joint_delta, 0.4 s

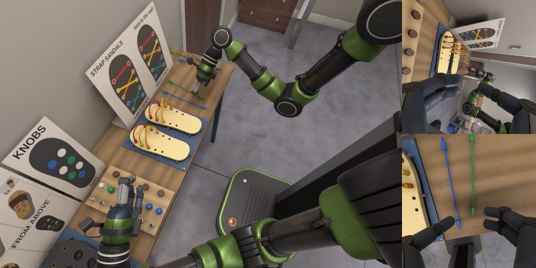R joints 9 6 114 43 -106 102, 516 -213 890, 18 -1 -98, -12 -99 -1, 46, tips 0 -32 131, 12 32 133, -12 30 132. L joints 39 11 101 117 -100 118, 501 273 1064, 30 -89 -34, 10 -33 94, 27, tips 0 23 129, 12 -22 131, -12 -21 131. Torso joints 597. Base. Camera 303 363 1586, 16 -46 -87, -93 -37 3

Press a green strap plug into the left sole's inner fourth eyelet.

R516531446504502518492t500505498i500495497m500496498 Lt500500500i500500500m500499500 B500500500
